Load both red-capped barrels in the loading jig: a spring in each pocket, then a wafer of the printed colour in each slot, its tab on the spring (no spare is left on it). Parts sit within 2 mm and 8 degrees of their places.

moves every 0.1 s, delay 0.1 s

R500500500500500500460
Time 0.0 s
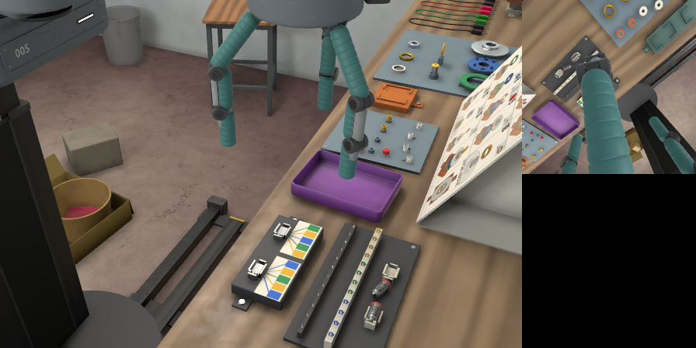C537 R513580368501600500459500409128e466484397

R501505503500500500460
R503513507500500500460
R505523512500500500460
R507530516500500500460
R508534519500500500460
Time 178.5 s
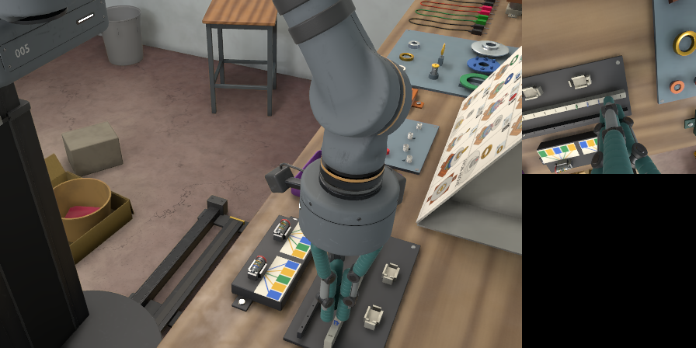C537 R527638361500600500510500401007e491521382

R503505497
R501507499
R500507500
R501504500
R500502500
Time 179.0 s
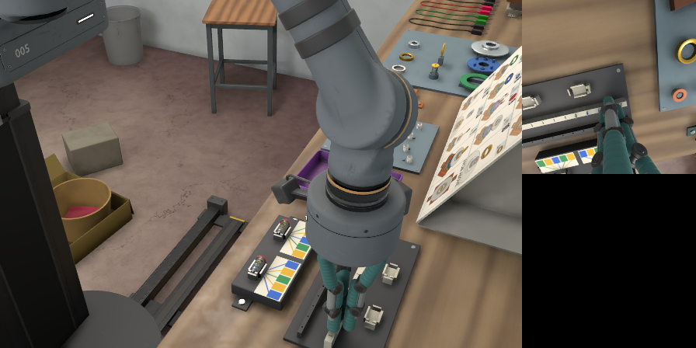C537 R528641361500600500510500401007e492524381

hold
hold
hold
R500500500500500500493
hold
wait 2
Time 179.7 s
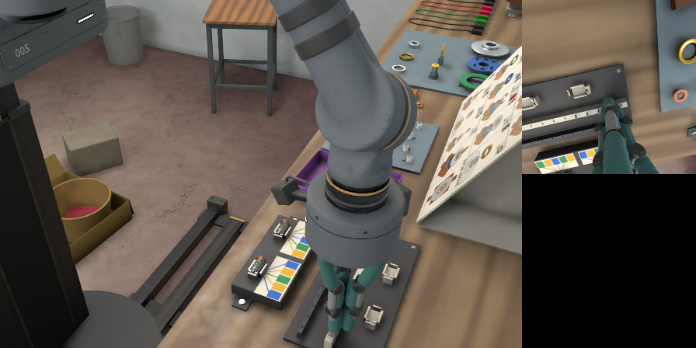C537 R528641361501600500510500401003e492525381

hold
hold
hold
hold
hold
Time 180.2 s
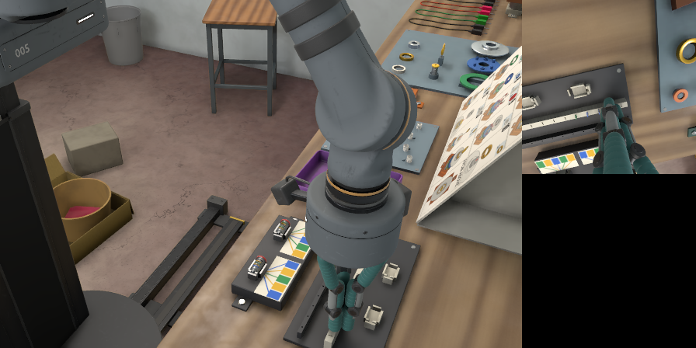C537 R528641361501600500510500401002e492525381

hold
R500493499
R499487501
R492487508
R484492518
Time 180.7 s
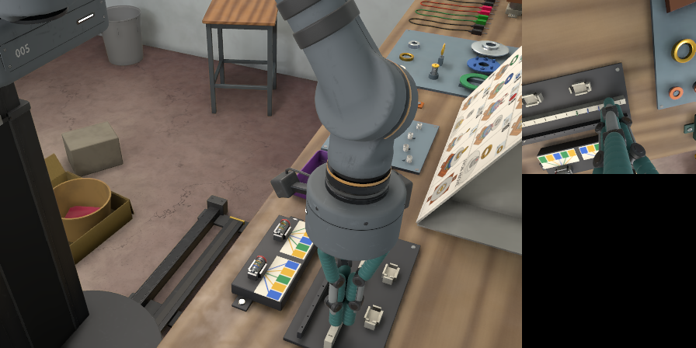C537 R527637361501600500510499401002e491522382

R476493527
R469494534
R466495537
R466497536
R471499530
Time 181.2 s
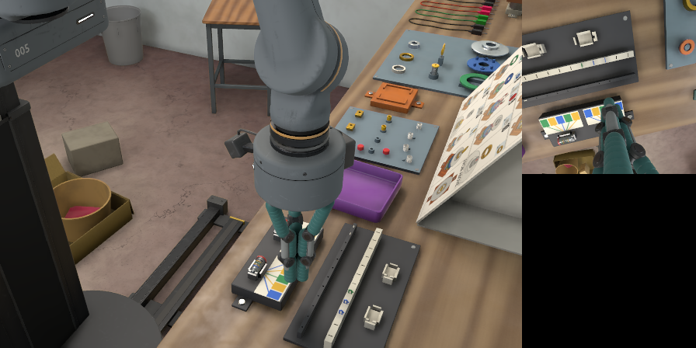C537 R512634376502600499510499401002e488509388

R477500524
R486501515
R493502507
R498503502
R500505500
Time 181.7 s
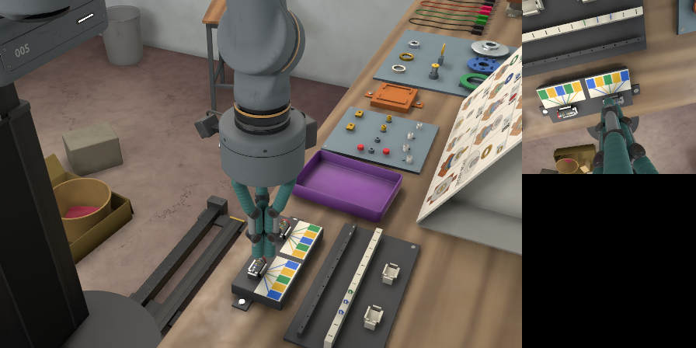C537 R503634385501600500510499401002e487504393

R500504500
R500503500
hold
hold
hold
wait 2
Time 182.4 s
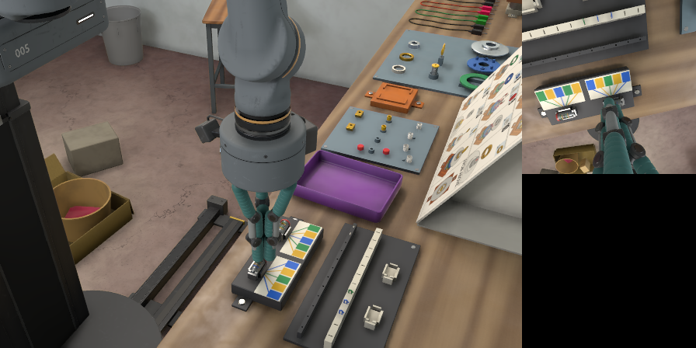C537 R504636385501600500510500401002e488506392

R500500500502500499500
R500500500503500498500
hold
hold
hold
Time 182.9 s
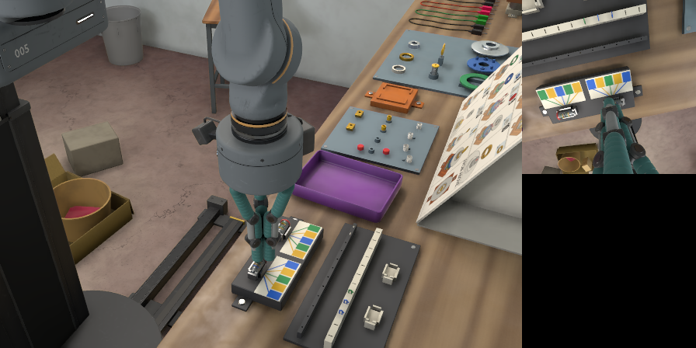C537 R503636385502600502510502401002e487506390

hold
hold
hold
R500500500500498500500
R500500500500497500500
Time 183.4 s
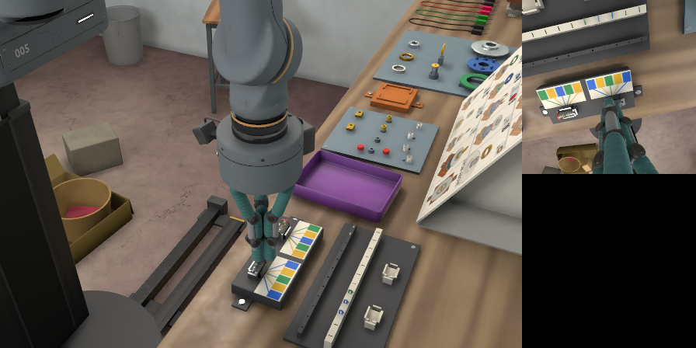C537 R503636385502600502510502401002e486506390

R500502500500497500500
R500504500
hold
hold
R500500500
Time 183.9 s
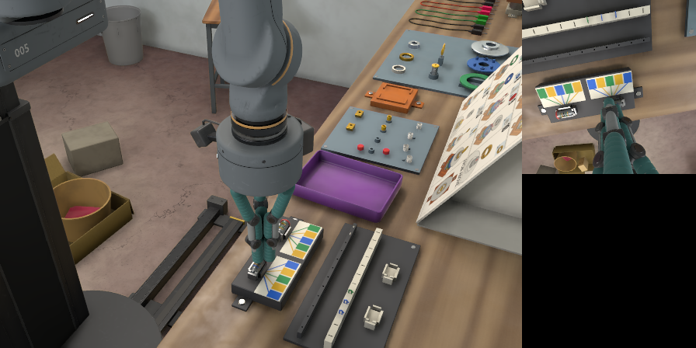C537 R503637385502600502514502401002e487506390

R500498500
hold
hold
hold
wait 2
R500500500500504500500
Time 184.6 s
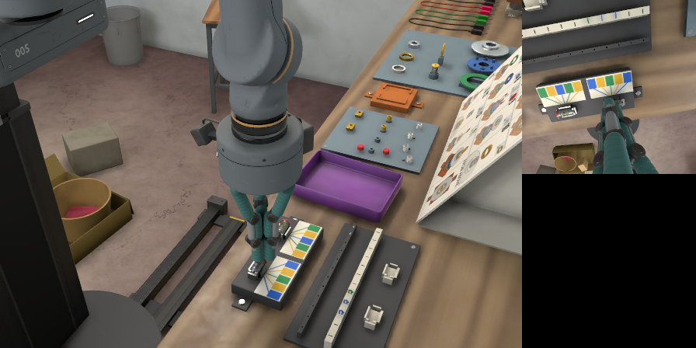C537 R503636385502600502514502401002e486506390

R500500500500508500500
R500502500500506500500
R500503500
R500503500
hold
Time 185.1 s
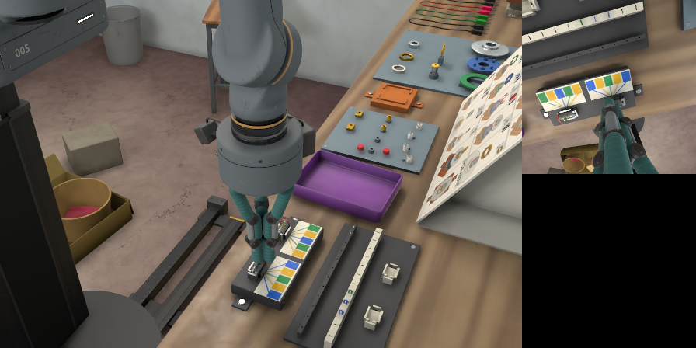C537 R503637385502600502506502400002e487506390

hold
R500500500
R500498500
hold
hold
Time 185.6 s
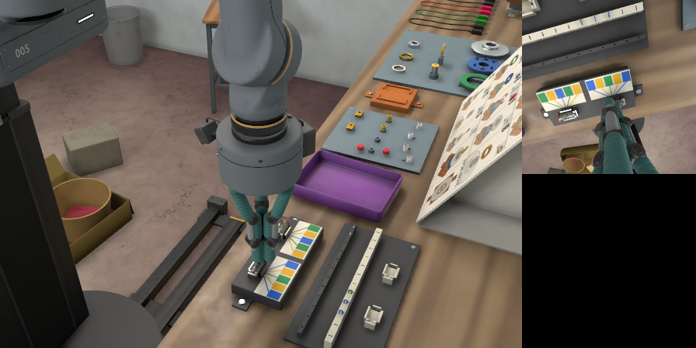C537 R503636385502600502506502400002e487506390

hold
hold
hold
R500500500500496500500
R500500500500493500500
R500502500500495500500
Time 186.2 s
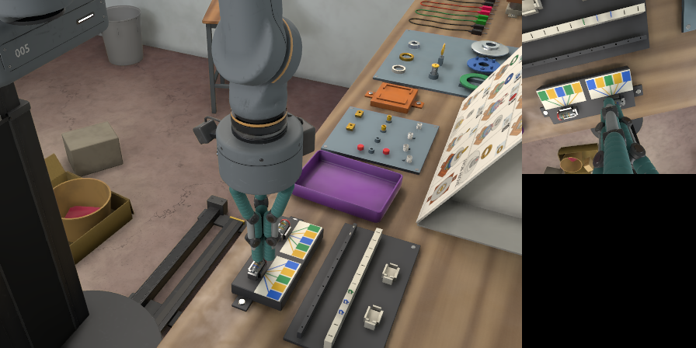C537 R503636385502600502510502401002e486506390

R500503500500498500500
hold
R500501500
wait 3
R500501500
R500502500
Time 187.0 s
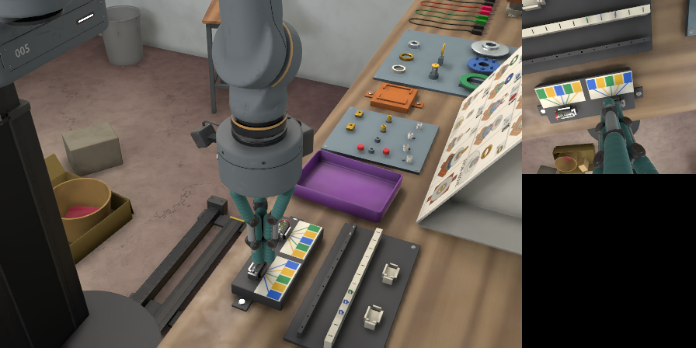C537 R503637385502600502513502401002e487507390

R500503500
hold
R500501500
hold
hold
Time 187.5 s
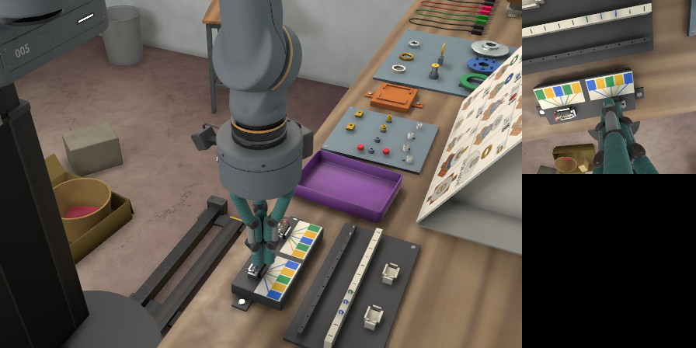C537 R503638385502600502513502401002e487507390

hold
hold
R500500500500500500510
hold
R500500500500500500504
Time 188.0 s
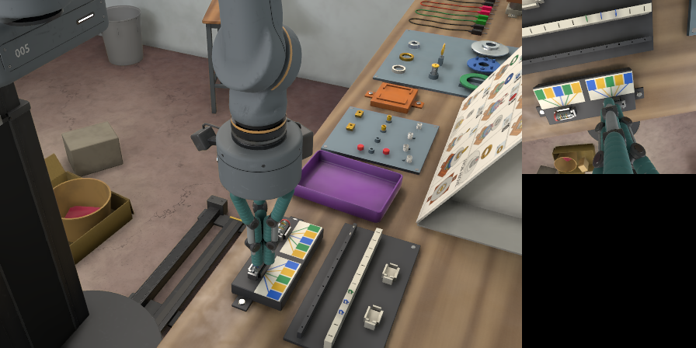C537 R503638385502600502513502401008e487507390

hold
hold
hold
hold
hold
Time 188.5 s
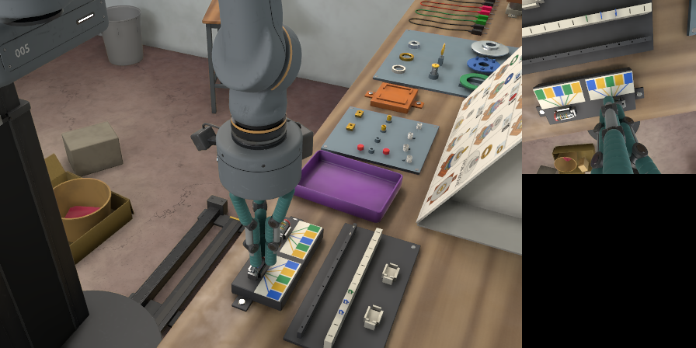C537 R503638385502600502513502401008e487507390

hold
hold
hold
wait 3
R500501500
R501501499
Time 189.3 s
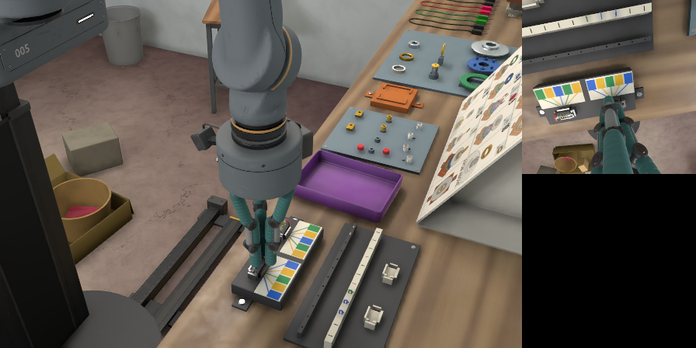C537 R503638385502600502513502401008e487507390

hold
R502501499
R502500499
R502498499
R501496500
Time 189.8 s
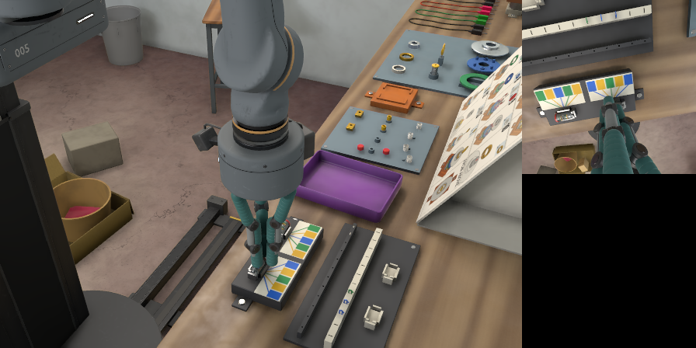C537 R504638385502600502513502401008e487507390

R500496500
hold
hold
hold
R508499494
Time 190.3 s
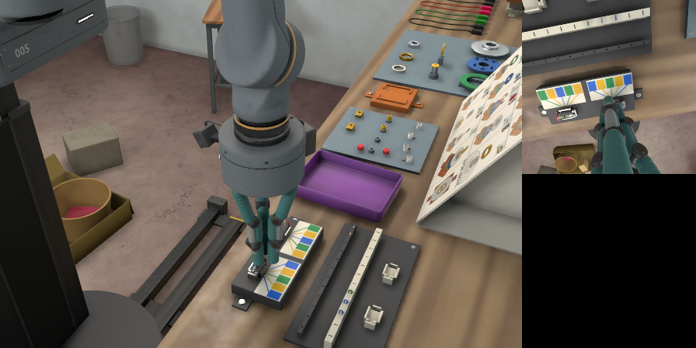C537 R504637385502600502513502401008e487507390

R518498486
R527499477499501501500
R533500472499502501500
R535501470499502501500
R534503471498502500500
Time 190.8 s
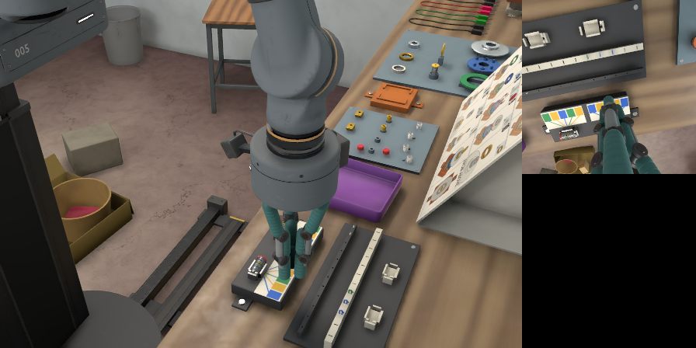C537 R515636377501600502512502401008e489511388

R530504475
R524503481
R515502488
R508502494
R503505498499501500500
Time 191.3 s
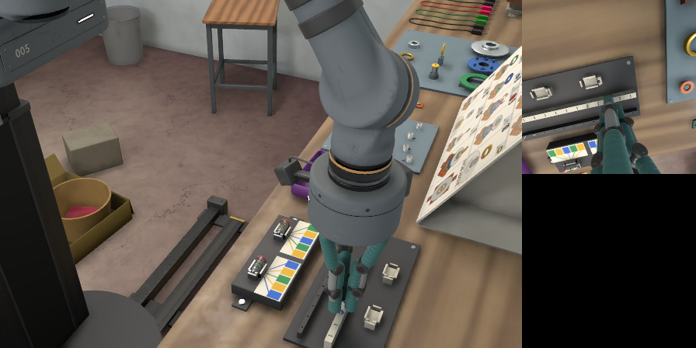C537 R529638365500600501510501401008e492521384

R501507500
R500507500
R500505500
hold
hold
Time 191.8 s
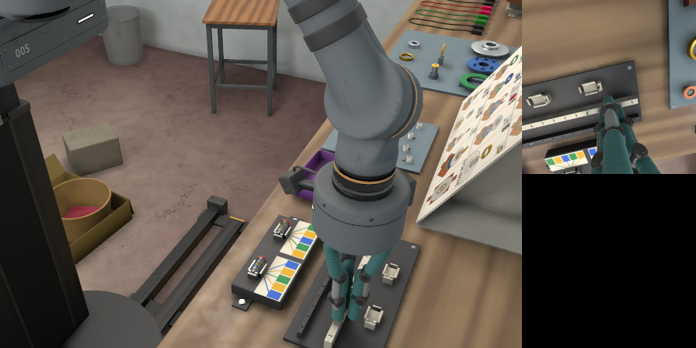C537 R530641365500600500509500400008e494524384

hold
R500500500500500500492
hold
hold
hold
hold
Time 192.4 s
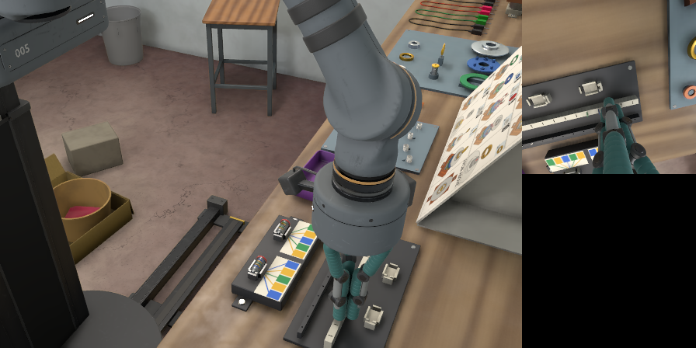C537 R530641365500600500509500400003e494524384

hold
hold
hold
hold
hold
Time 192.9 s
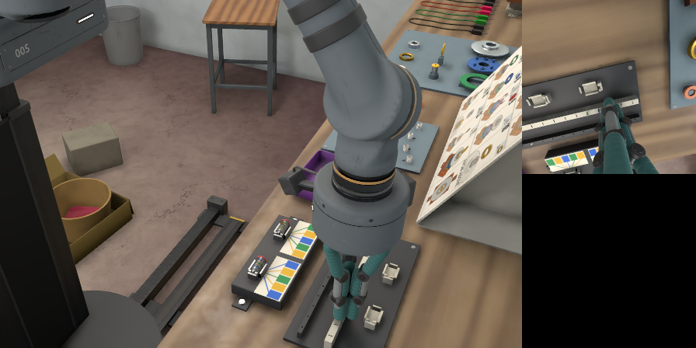C537 R530641365500600500509500400002e494524384

R500493499
R500487501
R496488509
R491493521
R487494532
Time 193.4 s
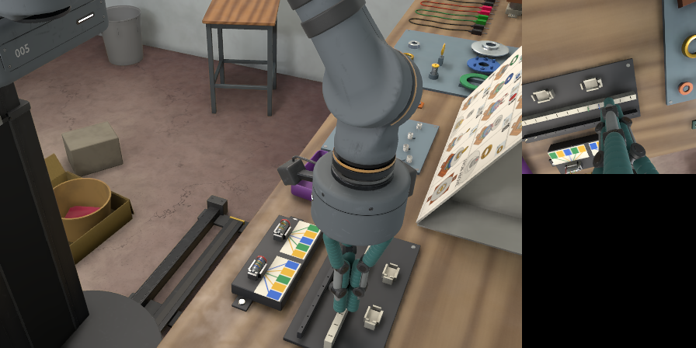C537 R528637367501600500509500400002e493518387

R483494539
R481495542
R481496543
R481498543
R482499542
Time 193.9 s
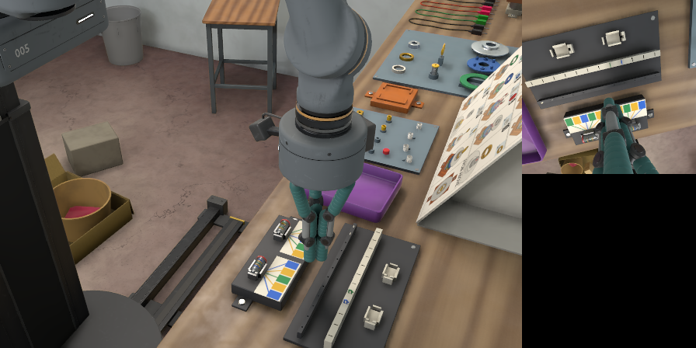C537 R520634386501600499509499400002e492509397

R484500535
R488500527
R492501517
R496501508
R499503502
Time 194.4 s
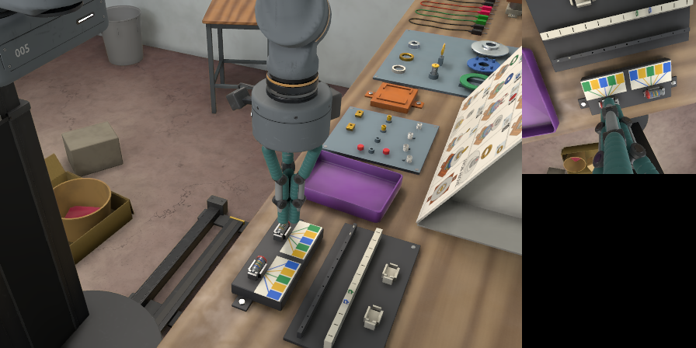C537 R512634403501600499509499400002e493504407

R500505500
R500505500
hold
hold
hold
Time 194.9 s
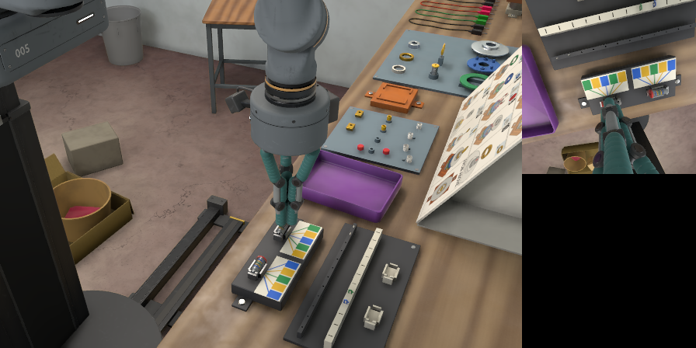C537 R511636403500600500509500400002e494506407

hold
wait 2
R500500500500498500500
hold
R500502500500498500500
R500504500
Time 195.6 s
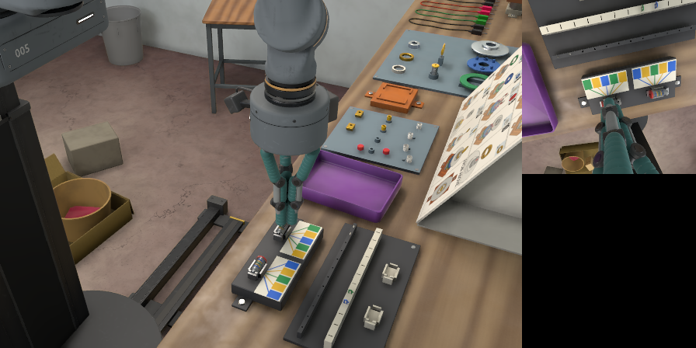C537 R511636403500600500511500401002e494506407

R500504500
hold
R500500500
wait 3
R499501500
R499502500
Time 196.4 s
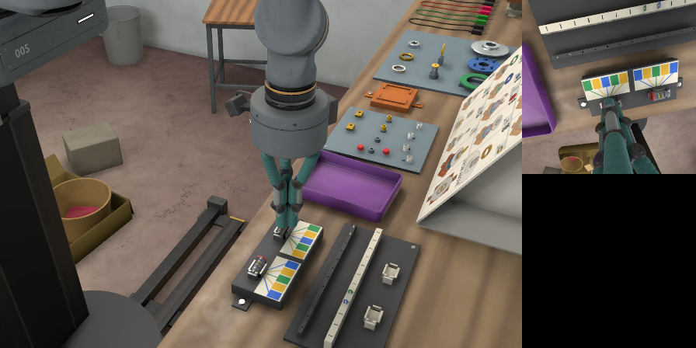C537 R512637403500600500512500401002e495507407

R499502500
R500502500
hold
R500500500
hold
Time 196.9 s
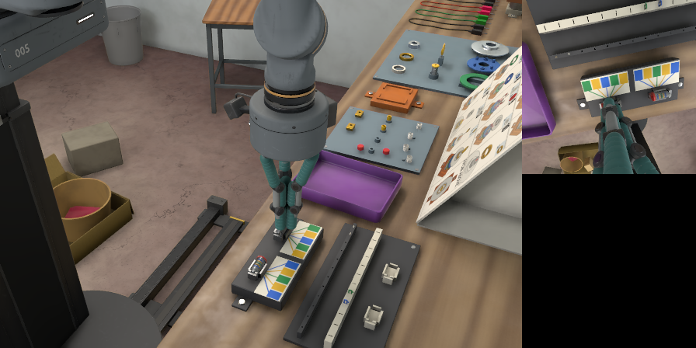C537 R511638403500600500512500401002e495507407

R500500500500500500510
R500500500
hold
hold
hold
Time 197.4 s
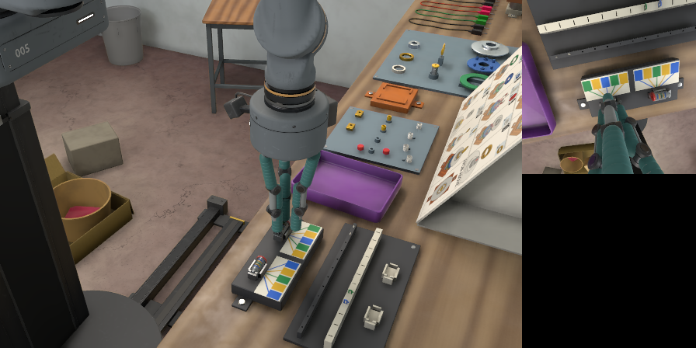C537 R511638403500600500512500401016e495507407

R500500500500500500493
hold
hold
hold
hold
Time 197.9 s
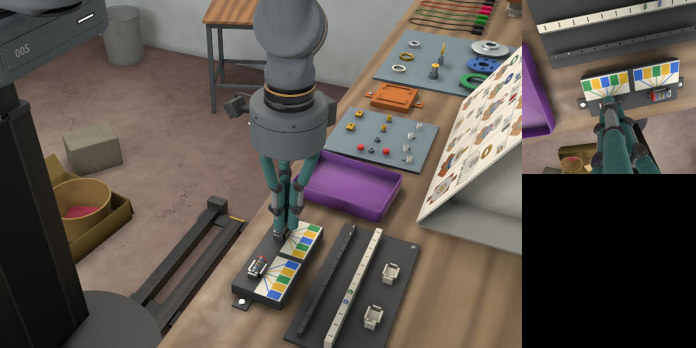C537 R511638403500600500512500401008e495507407

R500501500
R500502500
R501502500
hold
R502501499
hold
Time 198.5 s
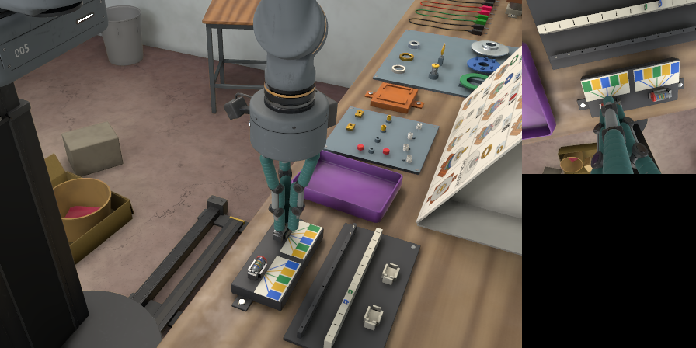C537 R512638403500600500512500401008e495508407

R501498499
R501495499
hold
R500498500
hold
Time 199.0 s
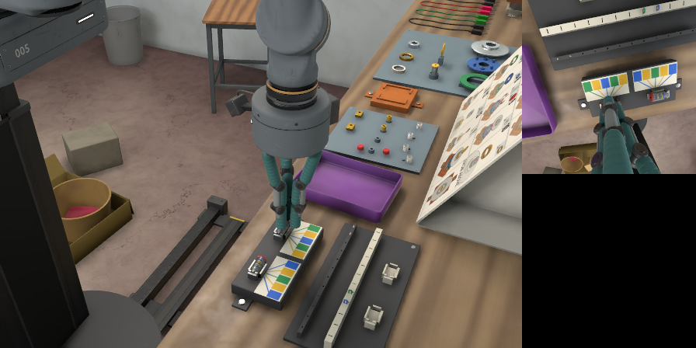C537 R512637403500600500512500401008e495507407

hold
R500497500
R500491498
R501482489500501500500
R502474479
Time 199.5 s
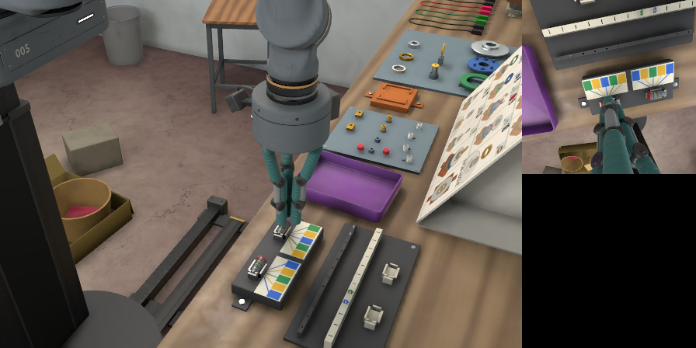C537 R512634402500600500512500401008e494505407

R504470473500502500500
R504470473
R503479482
R501490491
R501497497
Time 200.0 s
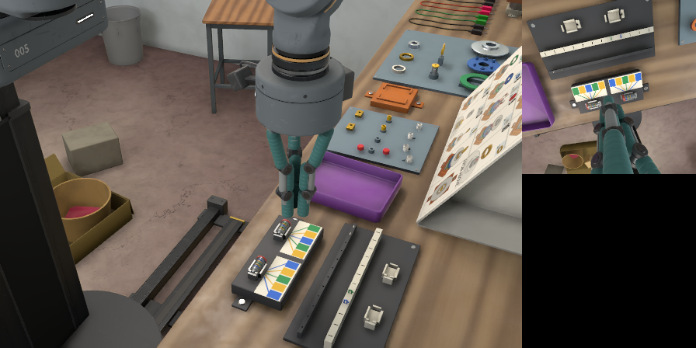C537 R514620391501600500510500401008e484497401

hold
hold
hold
hold
hold
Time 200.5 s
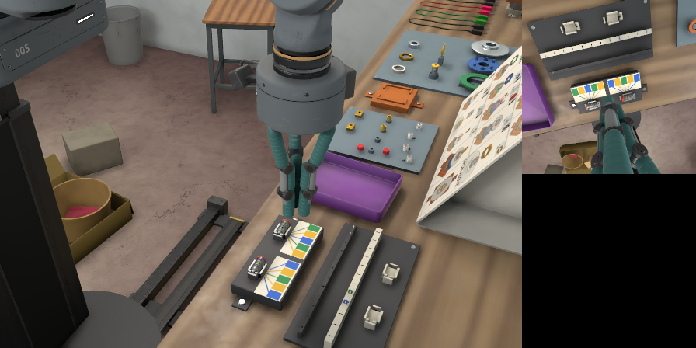C537 R514620390500600500510500401008e484496401

hold
hold
hold
hold
hold
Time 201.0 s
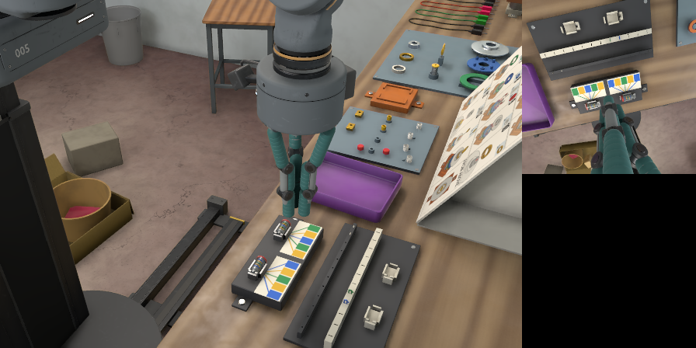C537 R514620390500600500510500401008e484496401

done
